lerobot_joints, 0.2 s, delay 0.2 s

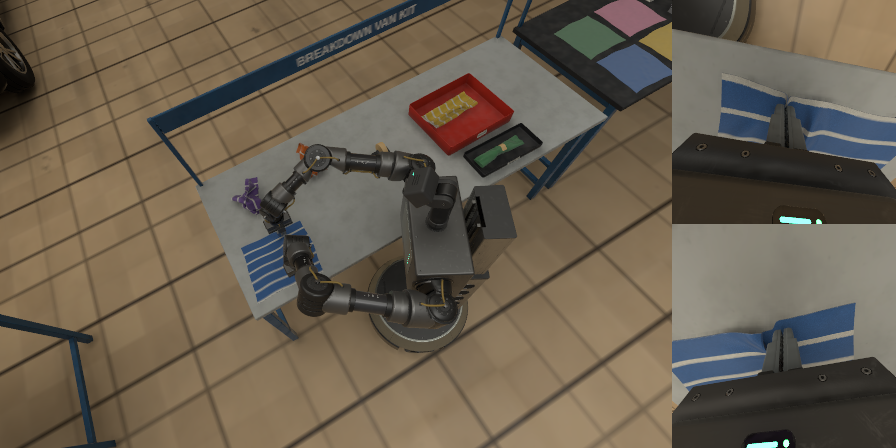R joints 104 8 -126 65 -65 27 32, 642 -162 14, 0 0 -100, -90 -44 0, 2. L joints 107 -1 -119 84 -62 20 112, 545 32 14, 0 0 -100, 90 44 0, 2. Torso joints 603. Base. Camera 279 511 1407, 8 -45 -89, -100 0 -9
{"right_j1.pos": 104.4, "right_j2.pos": 7.7, "right_j3.pos": -125.5, "right_j4.pos": 64.9, "right_j5.pos": -64.6, "right_j6.pos": 26.7, "right_j7.pos": 32.4, "right_grip.pos": 2, "left_j1.pos": 107.2, "left_j2.pos": -0.6, "left_j3.pos": -119.3, "left_j4.pos": 84.2, "left_j5.pos": -62.3, "left_j6.pos": 19.9, "left_j7.pos": 111.5, "left_grip.pos": 2, "t1.pos": 603.4, "forward.pos": 0.0, "left.pos": 0.0, "turn_left.pos": 0.0}

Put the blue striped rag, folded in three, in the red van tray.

{"right_j1.pos": 107.8, "right_j2.pos": 8.2, "right_j3.pos": -124.6, "right_j4.pos": 65.9, "right_j5.pos": -66.7, "right_j6.pos": 28.3, "right_j7.pos": 31.4, "right_grip.pos": 5, "left_j1.pos": 110.8, "left_j2.pos": -0.3, "left_j3.pos": -117.5, "left_j4.pos": 84.9, "left_j5.pos": -64.9, "left_j6.pos": 22.2, "left_j7.pos": 111.4, "left_grip.pos": 0, "t1.pos": 603.4, "forward.pos": 0.0, "left.pos": 0.0, "turn_left.pos": 0.0}
